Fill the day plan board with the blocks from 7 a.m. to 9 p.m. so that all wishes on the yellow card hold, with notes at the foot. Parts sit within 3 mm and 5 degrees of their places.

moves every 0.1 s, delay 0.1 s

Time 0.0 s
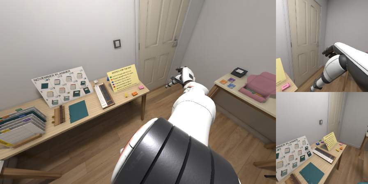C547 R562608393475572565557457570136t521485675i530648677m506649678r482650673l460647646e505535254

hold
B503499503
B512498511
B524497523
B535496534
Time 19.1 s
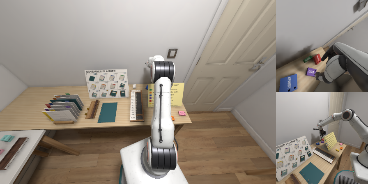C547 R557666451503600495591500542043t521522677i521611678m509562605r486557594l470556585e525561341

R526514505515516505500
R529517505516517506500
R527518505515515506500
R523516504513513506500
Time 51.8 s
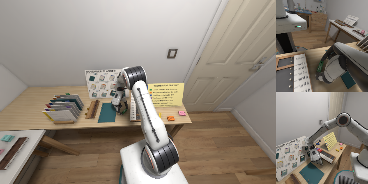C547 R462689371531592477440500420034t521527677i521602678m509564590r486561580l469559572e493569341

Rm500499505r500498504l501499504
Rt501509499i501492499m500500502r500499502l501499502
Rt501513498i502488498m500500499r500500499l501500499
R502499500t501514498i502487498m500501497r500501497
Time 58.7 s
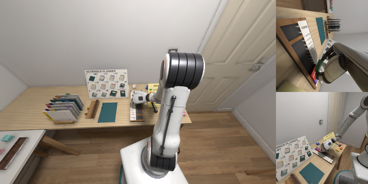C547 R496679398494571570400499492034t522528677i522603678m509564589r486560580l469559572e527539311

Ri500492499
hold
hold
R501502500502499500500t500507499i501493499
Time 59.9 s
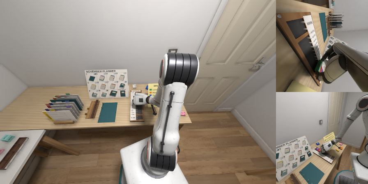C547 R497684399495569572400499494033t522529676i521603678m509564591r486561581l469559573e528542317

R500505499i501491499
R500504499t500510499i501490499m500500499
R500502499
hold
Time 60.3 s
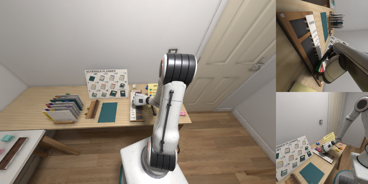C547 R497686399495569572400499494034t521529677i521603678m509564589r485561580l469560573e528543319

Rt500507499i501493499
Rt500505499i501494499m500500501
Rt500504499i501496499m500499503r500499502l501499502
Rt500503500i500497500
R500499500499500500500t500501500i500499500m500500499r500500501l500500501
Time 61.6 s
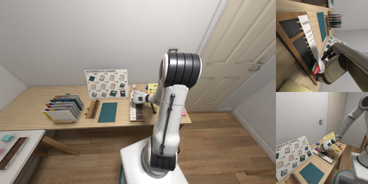C547 R496675401499569572400500498048t521519677i521613679m509563594r486559583l468559576e525537306

R498465534490526505500m499499508l502497505
R502474538488529508500m499499507r500501505l501499505
R508482539489531509500r500500503
R513489538490532510500l500500503
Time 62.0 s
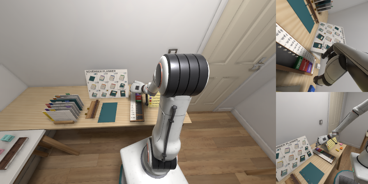C547 R497662416517580557407494537060t521510677i521622678m508562604r486557592l470556582e521535300

R516493537491532511500r500500502
R519497536492532511500r500500501
R521499535493532510500
R524501535493533511500
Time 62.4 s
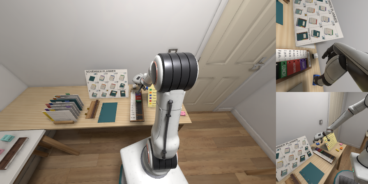C547 R504662430525591533437490577060t521510677i521622678m508562605r486557594l469556585e519538309

R526503533494533511500
R530504533496533510500
R532506532497533509500
R532511530498533509500
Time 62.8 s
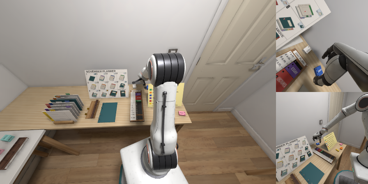C547 R513665443520597512483492598060t521510677i521622678m508562605r486557594l469556585e519545322

R531517526498532508500
R528522520498529506500
R523525514498523505500
R515525509499514502500
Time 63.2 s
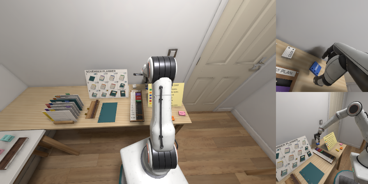C547 R524673452509600499528498596060t521510677i521622678m508562605r486557594l469556585e519554334

R509522504499506499500
R504514501
hold
R501500499
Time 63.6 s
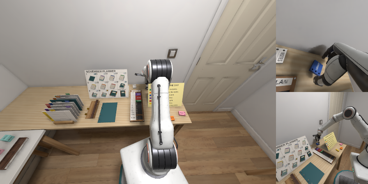C547 R527681454508600497537500593060t521510677i521622678m508562605r486557594l469556585e519558338

hold
R501499499500500500500
hold
R501503499t500505500i500497500
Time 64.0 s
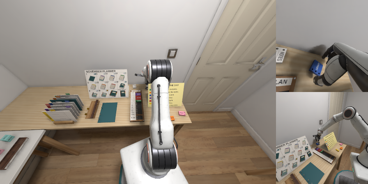C547 R527681454508600497537500593060t521510677i521622678m508562605r486557594l469556585e519558338

R500508499t500511500i500491500
R500511499t500512500i500490500
R499511499501499500500t500511500i500490500
R500510499t500510500i500488500
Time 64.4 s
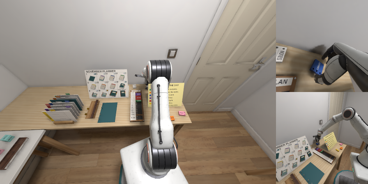C547 R527685454508600497537500593045t521521677i521613679m508562605r486557594l469556585e519560340

R500508499t500508500i500494500
R500505499t500502500i500494500
R500503499t500499499i500497499
Rt501506499i501489498m500500498r500500498l501500498
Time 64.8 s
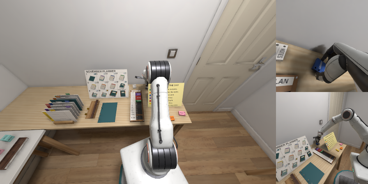C547 R527688454508600497536499593034t521528677i521605679m508562605r486557594l469556585e519561341

Rt502515497i502482496m501500495r500500496l501501496
Rt502521496i502479495r500500496
Ri502480496m500500495r500500496l501501496
Ri502481496m500500496r500500496l501501497
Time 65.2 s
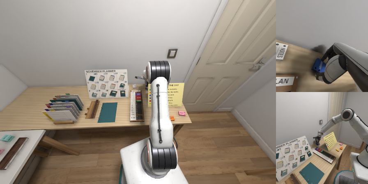C547 R527689454508600497536499593032t521528676i521602678m509562600r486557590l470557581e519561341

Rt501518497i502482497m500500496r500501496l501501497
Rt501516497i502483497m500500496r500501496l500501497
R498493499t501515498i502484497m500500496r500501496l500500497
R494483497t501513498i502486497m500500496r500501496l500501497
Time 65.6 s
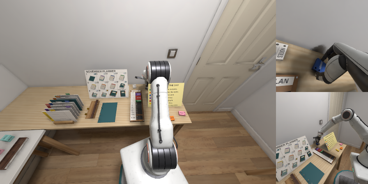C547 R527688454508600497536499593032t521528676i521602678m509562595r486558585l470558577e519561340

R484473492500503500500t501512498i502488498m500501496r500501496l500501497
R471469486500508500500t500511498i501489498l500501497
R460473478500512500500t501510499i501490499m500502498r499502498
R455478471499514500500
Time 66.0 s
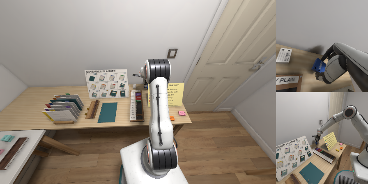C547 R518678450508600498543499590033t521528676i522602678m509563590r486559581l469559573e513554333

R453483464499517500500m500501499r499502499
R454488459499519500500t500509499i501491498
R457491454499521500500t500506499i500493499
R463494450498523500500t500505499i500495499m500500501
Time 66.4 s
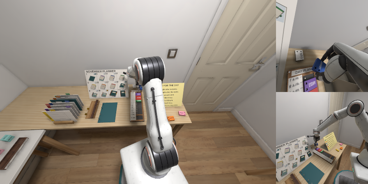C547 R499671434506600497565498576034t521528677i522602678m509564589r486561580l469559572e504549325

R470497446498525500500t500505499m500499502r500500501l501500501
R479500442498526501500m500499503r500500502l501499502
R491504442498528501500t500507499i501494499
R506507445497528501500t500509499i501492499m500501500r500501500
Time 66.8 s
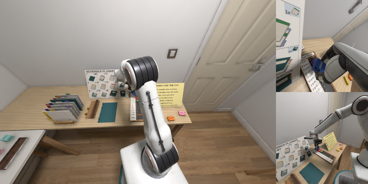C547 R487670410503600496588499547034t521527676i521602678m509563592r486560581l469558574e499546318

R517512451497526501500t500510499m500501498r500501498l500501499
R525514462498522500500t501511499i501490499
R525516476498516500500t501509499i501490498m500500498
R519517487498510500500t501507499i501491498l500500499
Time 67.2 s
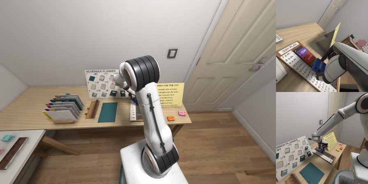C547 R495676392500600494599500513034t521528676i521603679m509564590r486561580l469559573e500545317

R512514494t500505500i501493499l501500500
R505507497499501500500i501495499m500499502r500499501l501499501
Rt500507499i501494499m500499503l501499502
hold
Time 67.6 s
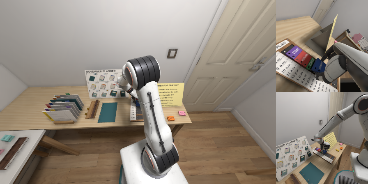C547 R499681390499600493600501507034t521527677i522602678m509563590r486560581l469559573e500546319

Rt500506499i500495499r500500501
R501499499t500507499i500493499
Rt501509499i501492499m500500499r500500499
R502499499t501510499i501491499m500501498r499501498l500501499
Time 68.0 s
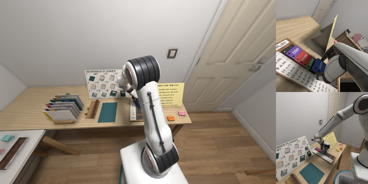C547 R499680390500600493600501507034t521527677i521602678m509563592r486560582l469558574e500546319

Rl500501498
Rt501508499m500501498
Rt501506499i501493499m500500499
Rt500504499i500494499m500499501r500500501l501500501
Rt500503499i501496499m500499504r500499503l501499503
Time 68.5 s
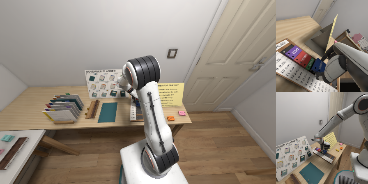C547 R499680390500600493600501507034t521528677i521603678m509564589r485561580l469559573e501546319

R498500500499501499500m500499505r500498504l501498504
R496502501499501498500t500508499i501494499
R497504501t501511499i501490499m500500501r500500501l501500500
R499504500t501517498i501485498m500500498r500501498
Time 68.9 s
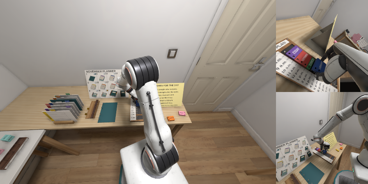C547 R498681390501600492600499506034t521527676i522602678m509563594r485559584l469557577e499548321

R501503500500500500500i502484497m500501497r500501497l501501497
R501502500t500513498i501486497m500501496r500501496l500501497
R501503500t500509499i501490498r500501497
R500504500t500507499i500493499l500501499
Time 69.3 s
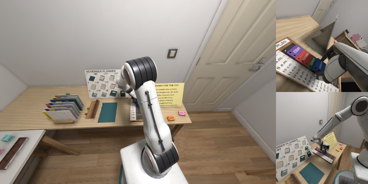C547 R498683391502600492600499506033t521528677i521602678m509564591r486560581l469559573e498549322

R500504500t501505499i501494499
R501503499t500504499i500496499m500499502r500499502l501499502
R501502499t500503499m500499504r500499504l501499503
R501502499t500505499m500499505r500499504l501498504
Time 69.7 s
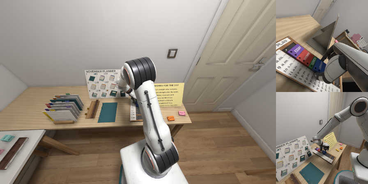C547 R498685391502600492600499506034t521527677i521602678m509563591r486560581l469558574e498549323

Rt500510499i501492499m500500503
R501500499t501514498i502488498m500500499r500500499l501500499
Rt501516498i502486498m500501497r500501497
Rt501514498m500501496r500501496l501501497
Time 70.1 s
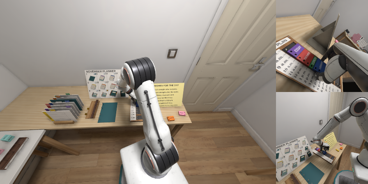C547 R498686391502600492600499506033t521528676i521602678m509563594r486559584l469557576e498550323

Rt500509499i501490499r500501498l500501499
Rt500503500i500497500m500499501r500500501l500500501
R501499499501500500500t500499500i500501500m500499503r500499502
R500498499502500500500t500499500i500501500
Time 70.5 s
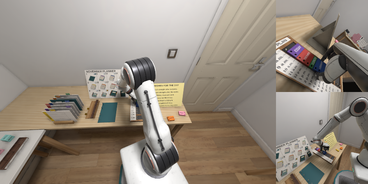C547 R498686391502600492600499506034t521527677i521603679m509563592r486560582l469558575e498550323

R501496498502500500500t500498500i500502500
R504488497t500498500i500502500
R508480495t500495500i500507500m500500502r500500502l500499502
R520475489500501500500t500490500i500512500m500499506r500499503
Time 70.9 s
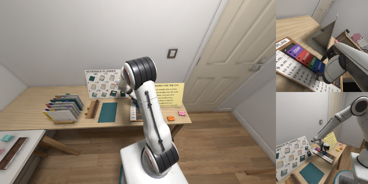C547 R499682390502600494600499506038t521525677i521606679m509563594r486559583l469558575e500547319

R532475483499502500500t500485500i500515500m500499508l500499502
R544479478t500490500m500500508r500499503l501500502
R551484477498502500500t501494500r500500503l501500502
R554489477498503500500t501499500m500500503r500500503l501500502
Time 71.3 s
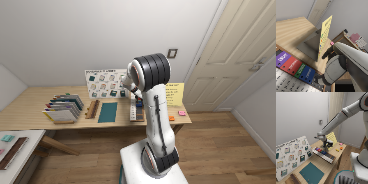C547 R514673383501600493600500504059t520511677i521621679m509562603r486558587l469557578e510539308

R556491479498503499500r500500503l500500502
R556494480498503499500r499500503l500500502
R556496482498503499500m500500501r499500503l500500502
R557497483498503498500r500500503l500500502
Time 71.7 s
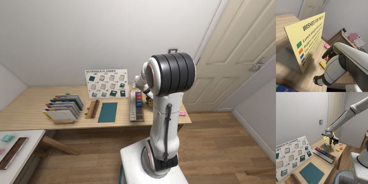C547 R538669374499600490600501500060t521511677i521622679m509562605r486558591l469556581e519535299

R558498485498503498500r500499502l501500502
R557499487498503498500l501500502
R557501488498503498500r500499501
R556503490498503498500l500499501
